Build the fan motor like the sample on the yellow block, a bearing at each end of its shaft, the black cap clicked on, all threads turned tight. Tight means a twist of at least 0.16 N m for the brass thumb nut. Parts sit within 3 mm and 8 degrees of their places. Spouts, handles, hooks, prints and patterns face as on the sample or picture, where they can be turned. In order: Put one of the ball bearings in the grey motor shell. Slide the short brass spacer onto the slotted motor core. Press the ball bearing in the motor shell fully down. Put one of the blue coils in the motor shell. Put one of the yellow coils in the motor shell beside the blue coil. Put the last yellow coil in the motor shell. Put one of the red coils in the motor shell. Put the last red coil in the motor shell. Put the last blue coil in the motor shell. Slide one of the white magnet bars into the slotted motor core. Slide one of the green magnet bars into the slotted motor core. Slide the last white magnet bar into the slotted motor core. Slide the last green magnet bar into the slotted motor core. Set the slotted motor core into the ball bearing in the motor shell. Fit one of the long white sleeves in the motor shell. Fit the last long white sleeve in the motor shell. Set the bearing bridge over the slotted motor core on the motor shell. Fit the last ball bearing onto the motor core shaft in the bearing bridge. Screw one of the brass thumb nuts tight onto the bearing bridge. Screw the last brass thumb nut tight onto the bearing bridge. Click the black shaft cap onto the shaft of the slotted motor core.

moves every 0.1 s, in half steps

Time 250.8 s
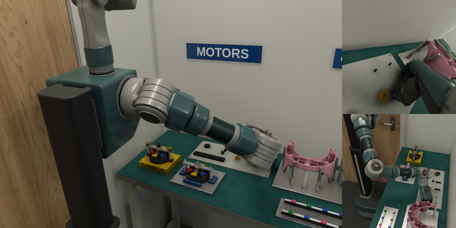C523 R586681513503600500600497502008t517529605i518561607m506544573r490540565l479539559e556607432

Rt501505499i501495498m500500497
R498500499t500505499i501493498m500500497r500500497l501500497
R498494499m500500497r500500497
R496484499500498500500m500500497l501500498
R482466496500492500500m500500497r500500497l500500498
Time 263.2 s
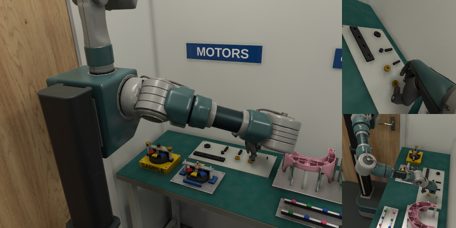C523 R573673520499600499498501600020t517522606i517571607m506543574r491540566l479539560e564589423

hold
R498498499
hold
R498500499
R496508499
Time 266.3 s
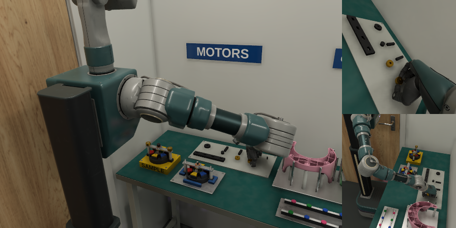C523 R574680520500600499498501600011t517527606i518564608m506543574r491540566l479539560e563593425

R496496499t500503498i500496498m500500497r500500497l501500497
R488480493500498500500i501497498
R476458486500496500500t501504499i501495498m500500497r500500497
R461438477500492500500m500500497r500500497l501500497
R447428471500486500500m500500497
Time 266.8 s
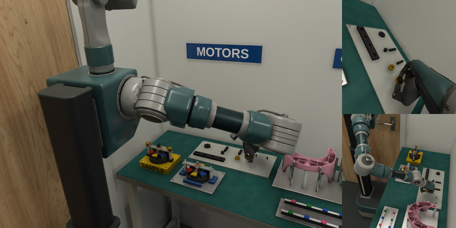C523 R568671516500600499493501600008t518529606i518563607m507543569r491540561l479539556e564588420

R436428463500484500500m500500497r499500497
R426436455500482500500t500503499m500500497r499500497l500500498
R416454450500480500500
R409476445500478500500m500500497r500501498l500501498
R405490444499480502500
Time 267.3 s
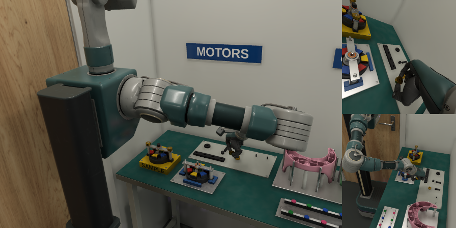C523 R548659504501600500476500597008t518530606i518563607m507543565r490540558l479540553e565578407

R405496444499482502500
R412498449500484500500m500501498r500501499l500501499
R422500454500486500500
R437504465
R456510474498494501500m500501499r499501499l500501499
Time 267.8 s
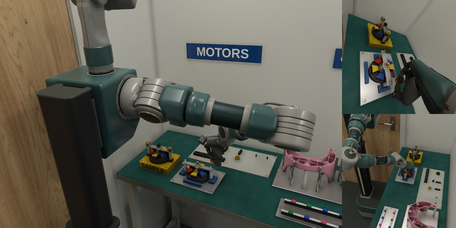C523 R528659492500600500465500594009t518530606i518563607m507544563r490541557l479541552e564574401

R476510486
R488504495
Rt499503498r500502499
hold
hold
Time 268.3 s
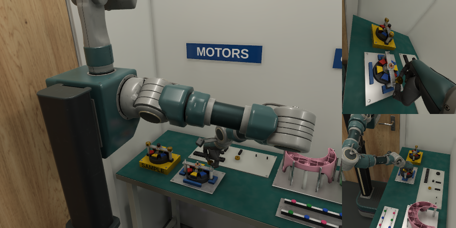C523 R527660491500600499464501593009t517530606i518563607m507545562r490543556l478542551e563575401

R499502498
R499504498501500502500
R499508498
R498510499
R498510499
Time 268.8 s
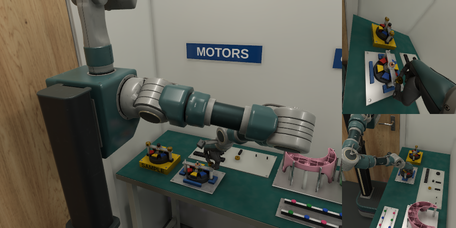C523 R527662491499600499464500593009t517530606i518563607m507545562r490543556l478542551e563575401

R498510501
R496510501
R496510499
R498506499
hold
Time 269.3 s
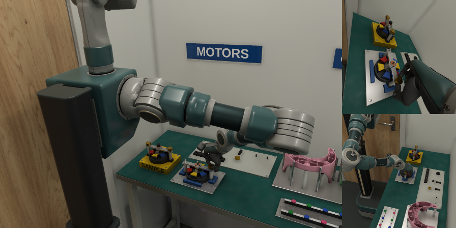C523 R527664491499600499464500593009t517530606i518563607m507545562r490543556l478542551e563576402

hold
R500498515
R501498527t500501499i500498499
R495498520t499500500i500501501
R485498506502500499500t499500499i499504501
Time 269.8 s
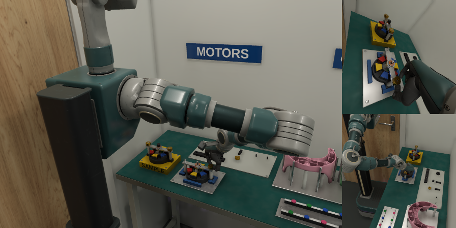C523 R528664492499600499464500593010t516528607i518562607m507545562r490543556l478542551e564578403

R475498498t500500499
R471498499t501500499i500502500
R469498506
R471498510t503502498
R489498490t502503498
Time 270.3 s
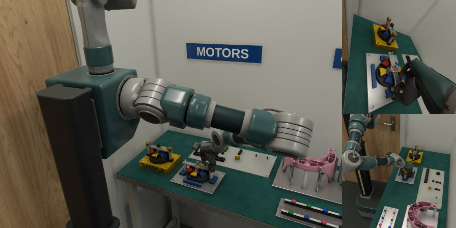C523 R522664492499600500464500593013t518526607i518565607m507545562r490543556l478542551e563579404

R512498468t500504498
R520500472t499503498
R515500496t499501500i500501500m500499504r500499502l500499501
R517500508m500499505
R522500507
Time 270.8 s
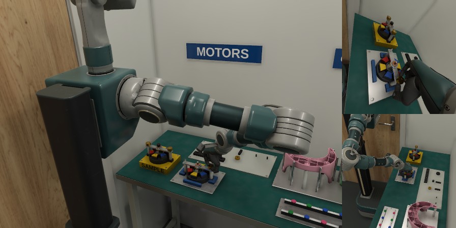C523 R527664490499600500464500593011t517529606i518567608m507544566r490542557l478541552e563576401

R520500497t500499501r500500502l500500501
R515500494i500497499l501500502
R500500515
R482500536i500495499r500499501e506522531
R476498527r500499501l500499501
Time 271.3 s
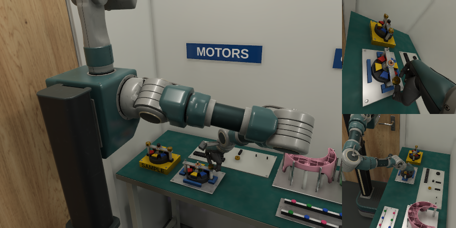C523 R528664493499600500464500593012t517527607i518564607m507544567r490542559l478541554e564577403

R478498504i499500500m500500502r500499503l500499502
R473498493i500501500r500500502
R469498494t503503498i500502500r500499502
R468498504
R473498509t503504497
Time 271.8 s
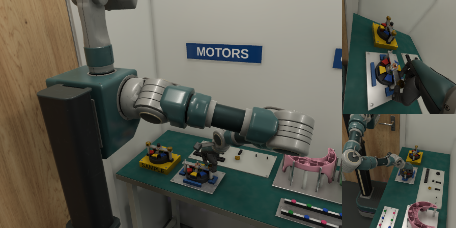C523 R523664492499600500464500593013t519526608i518566607m507544569r490541562l478540556e564578404

R493498489t501504497
R514498465
R520500472
R514500496t499500501m500500502r500500501l501500501
R515500509t499499501
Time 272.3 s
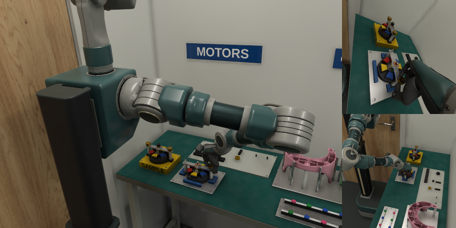C523 R526664489499600500464500593011t518530605i518567608m507544570r490541563l479540556e563575401

R520500507i500498500l500500501
R522500496t499499501l500500501
R517500493i500497500
R497500513
R481500536i500495499
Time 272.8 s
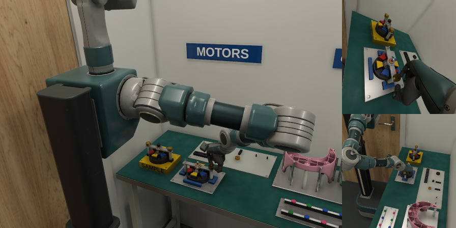C523 R529664491499600500464500593011t517528607i518565608m507544571r490541563l478540557e564575401

R476500527
R478498504i500501500m500499501r500500501l500500501
R473498491
R469498494t503503499m500500501
R468498504t504503498
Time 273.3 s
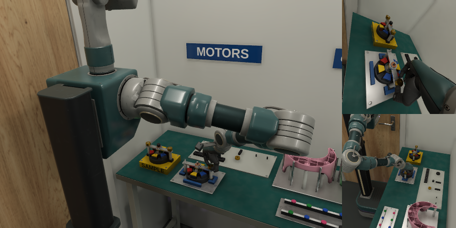C523 R525664492500600499464500593013t516526608i518565608m507543572r490541564l478540558e564578403

R473498509t504504498
R491500488t502505497
R514500465
R520500472
R514500496t499499501m500500501r500500501l501500501
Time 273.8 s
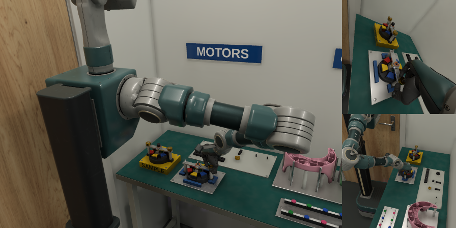C523 R525664488499600500464500593010t519530605i518567608m507544572r490541564l478540558e563575401

R515500509t498498501
R520500507i500498499
R522500496
R517500493
R498500515i500497499
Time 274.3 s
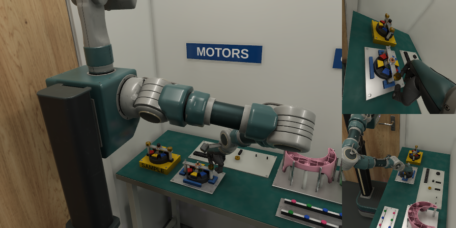C523 R530664489499600500464500593012t517528606i517568608m507544573r490541565l479539559e563574401

R481500536i500496499
R476498525
R478498502i500500501m500500501
R473498493i500501500
R470498496t503502499i500501500
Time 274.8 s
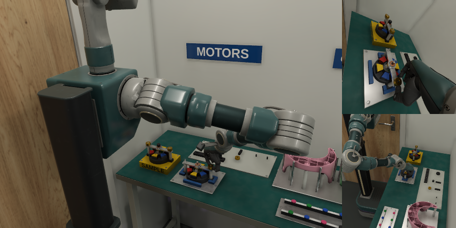C523 R526664492500600499464500593013t514526607i518565608m507544574r490541565l479539559e564578403

R468498504t505503499
R473498509
R491498490t502504498
R512500466t500504498
R520500472t499503498
